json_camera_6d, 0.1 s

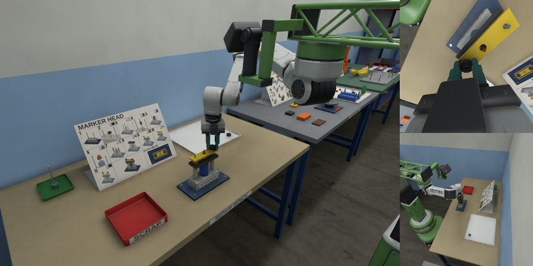R 54 57 1016, 1 89 45, -100 4 -7, 27. Base. Camera 1484, 0 -89 -45
{"arm": {"position": [0.054, 0.057, 1.016], "rotation": [0.082, 0.450, -0.889, -0.997, 0.042, -0.070], "gripper": 0.027}, "base": [0.000, 0.000, 0.000]}

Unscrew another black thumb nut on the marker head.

{"arm": {"position": [0.055, 0.057, 1.014], "rotation": [0.569, 0.370, -0.734, -0.822, 0.262, -0.505], "gripper": 0.000}, "base": [0.000, 0.000, 0.000]}
